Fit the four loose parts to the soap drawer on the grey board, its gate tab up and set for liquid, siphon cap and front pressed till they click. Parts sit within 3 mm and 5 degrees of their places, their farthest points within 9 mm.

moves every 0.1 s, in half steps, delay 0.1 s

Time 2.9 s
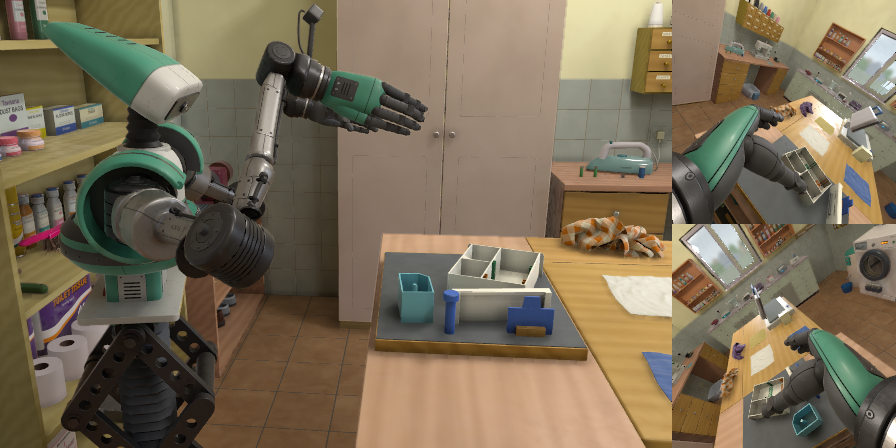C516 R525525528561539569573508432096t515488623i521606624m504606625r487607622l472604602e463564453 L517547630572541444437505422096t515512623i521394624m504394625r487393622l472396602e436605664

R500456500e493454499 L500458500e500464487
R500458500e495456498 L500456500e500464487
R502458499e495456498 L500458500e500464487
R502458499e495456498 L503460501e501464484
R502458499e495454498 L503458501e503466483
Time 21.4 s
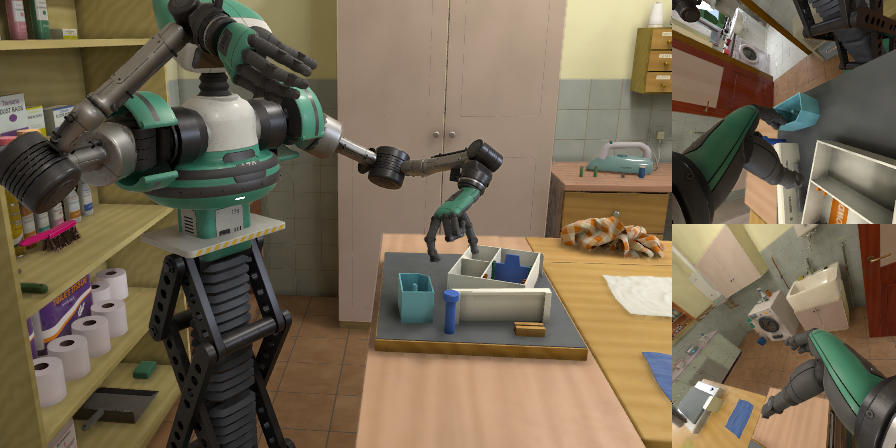C516 R489508476592539498494507400096t515488623i521606624m504606625r487607622l472604602e389546478 L559610566512596473595498532085t515503624i524404626m506404625r490460566l478461560e535582651

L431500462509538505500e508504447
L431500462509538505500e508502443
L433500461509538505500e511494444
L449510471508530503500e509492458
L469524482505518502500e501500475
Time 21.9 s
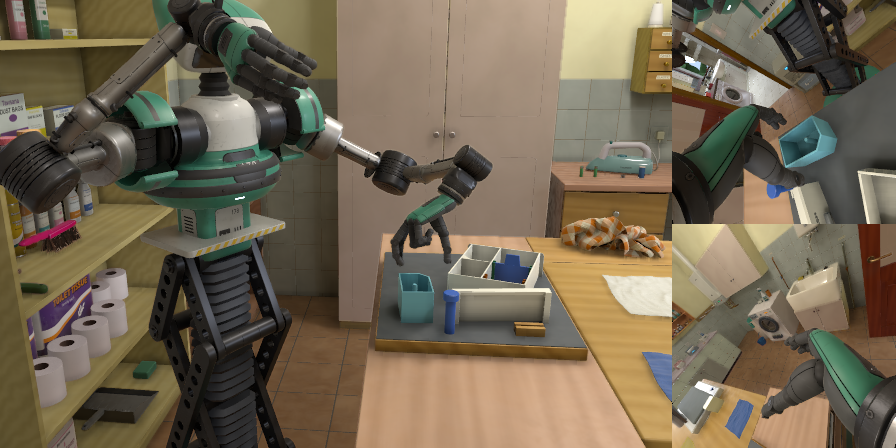C516 R489508476592539498494508400096t515488623i521606624m504606625r487607622l472604602e389546478 L542611557501598478600499500085t515503624i524404626m506404625r490460566l478461560e537581638

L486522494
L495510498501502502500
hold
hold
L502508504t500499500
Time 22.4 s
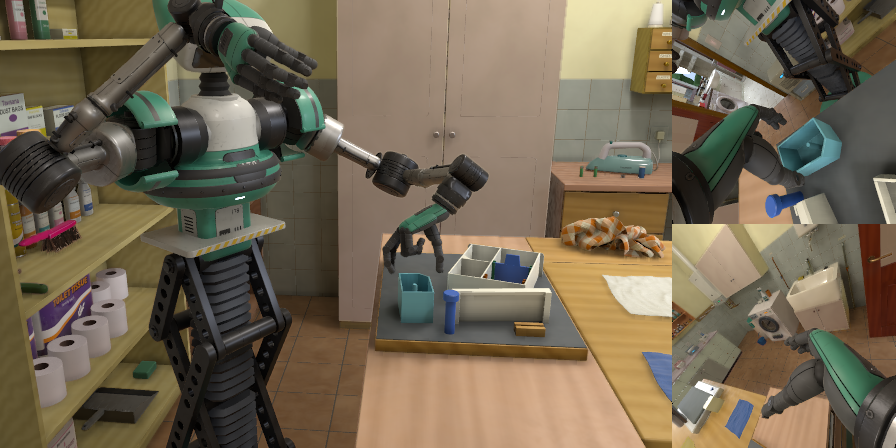C516 R489508477592539498494507400096t515488623i521606624m504606625r487607622l472604602e389545478 L540614556499598480600500496085t515503624i524404626m506404625r490460566l478461560e537582636

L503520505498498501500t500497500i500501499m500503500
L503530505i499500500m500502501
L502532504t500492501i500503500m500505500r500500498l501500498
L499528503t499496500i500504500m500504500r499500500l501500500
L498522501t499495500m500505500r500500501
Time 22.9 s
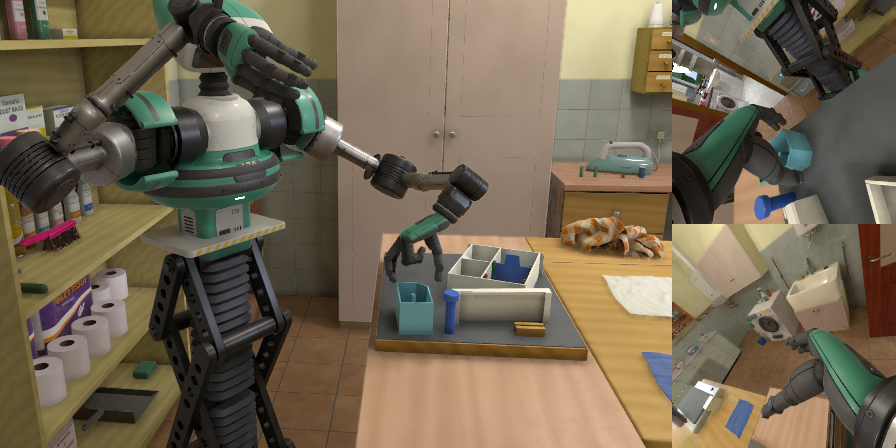C516 R489508476592539498494507400096t515488623i521606624m504606625r487607622l472604602e389546478 L541620557499598479600501497075t515497625i523407626m506408625r490460565l479461559e536584638

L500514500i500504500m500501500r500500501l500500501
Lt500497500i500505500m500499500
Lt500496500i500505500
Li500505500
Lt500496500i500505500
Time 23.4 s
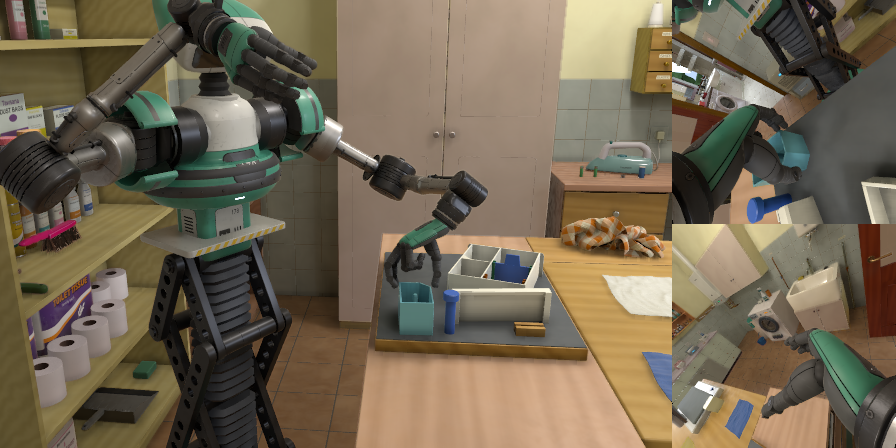C516 R489508476592539498494508400096t515488623i521606624m504606625r487607622l472604602e389545478 L541622557499598479600501497066t515492625i523414625m506409625r490460566l479461560e536584638

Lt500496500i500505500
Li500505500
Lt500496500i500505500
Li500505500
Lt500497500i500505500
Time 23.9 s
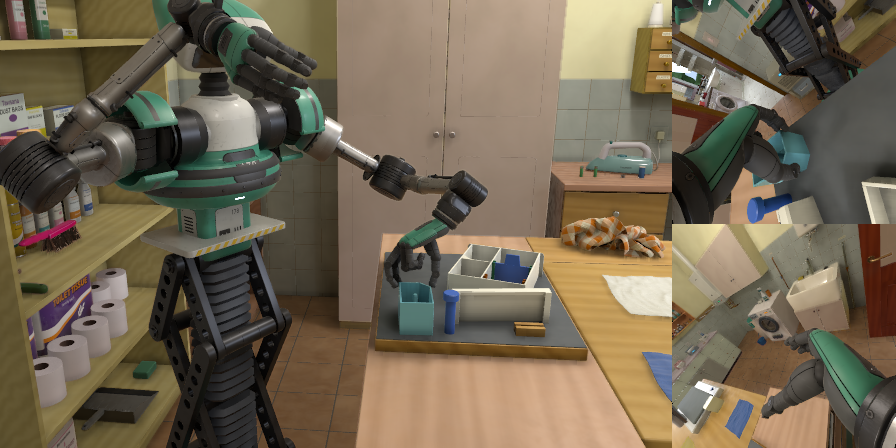C516 R489508476592539498494508400096t515488623i521606624m504606625r487607622l472604602e389545478 L541622557499598479600501497057t515487625i523421625m506409625r490460566l479461560e536584638

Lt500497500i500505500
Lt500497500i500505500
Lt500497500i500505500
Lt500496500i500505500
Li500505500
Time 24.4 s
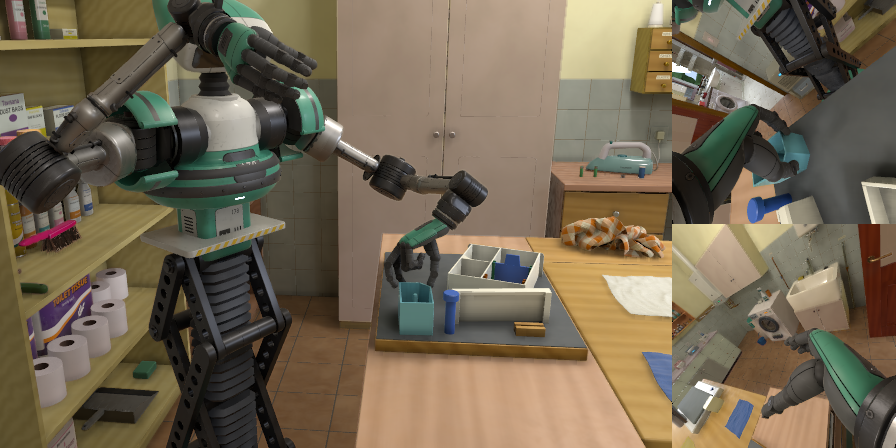C516 R489508476592539498494508400096t515488623i521606624m504606625r487607622l472604602e389545478 L541622557499598479600501497049t515483625i523429625m506409625r490460566l479461560e536584638

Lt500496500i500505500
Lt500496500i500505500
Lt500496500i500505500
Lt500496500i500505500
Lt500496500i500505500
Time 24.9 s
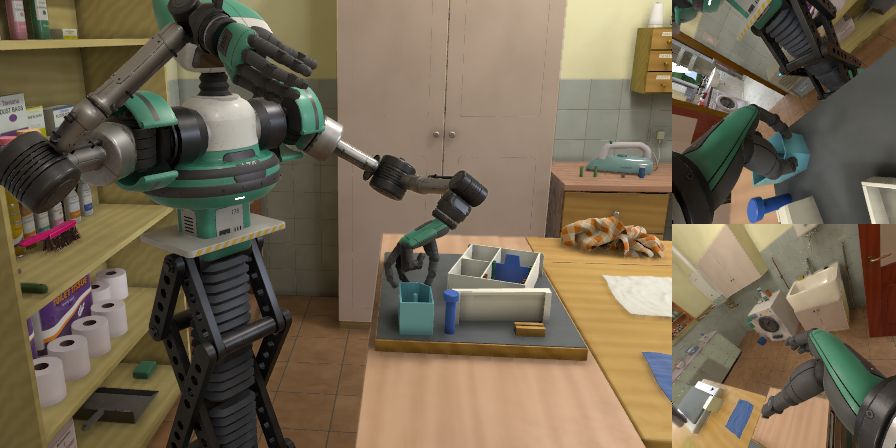C516 R489508476592539498494508400096t515488623i521606624m504606625r487607622l472604602e389545478 L541622557499598479600501497040t515478625i523437626m506409625r490460566l479461560e536584638

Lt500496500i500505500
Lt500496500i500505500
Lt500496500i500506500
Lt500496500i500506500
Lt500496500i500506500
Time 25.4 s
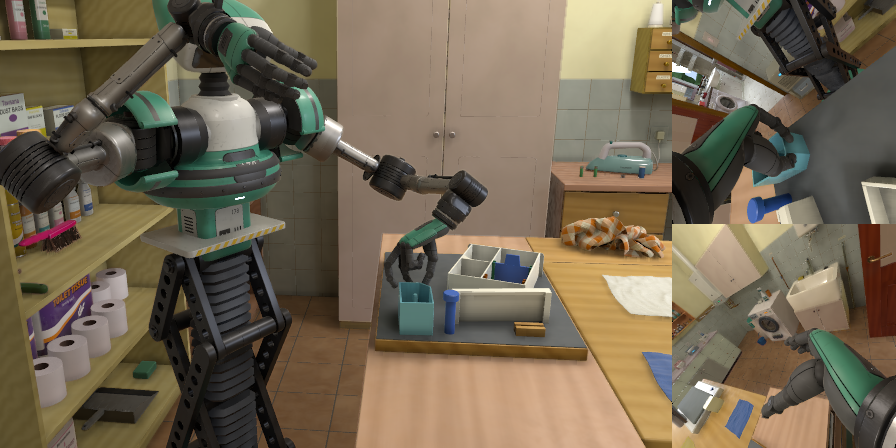C516 R489508476592539498494508400096t515488623i521606624m504606625r487607622l472604602e389545478 L541622557499598479600501497030t515472625i524445626m506409625r490460566l479461560e536584638

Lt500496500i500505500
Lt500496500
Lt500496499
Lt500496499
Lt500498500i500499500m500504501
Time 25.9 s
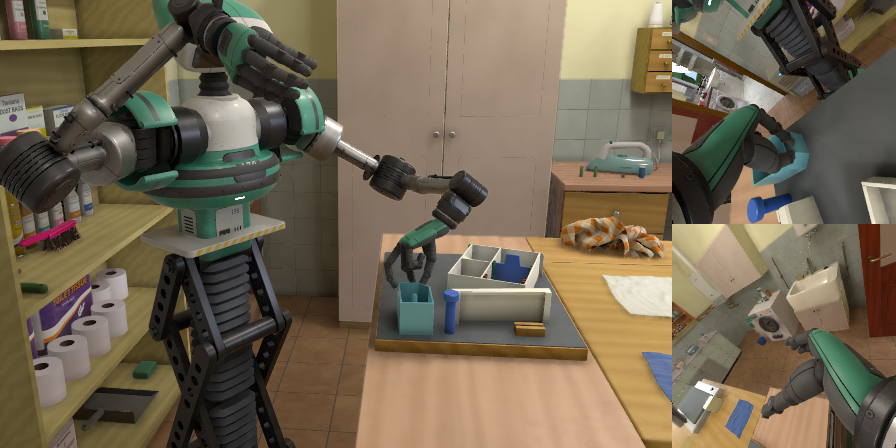C516 R489508476592539498494508400096t515488623i521606624m504606625r487607622l472604602e389545478 L541622557499598479600501497023t516466624i524449626m506408625r490460566l479461560e536584638

L500492500t499514500i501481500m500521500
L500480500t499523500i501476501m500519500
L498464492499502498500t500528499i501472500m500509499
L497454479t500521499i499475499m500489499
L493460461500502500500t500516500i499478499m500480500
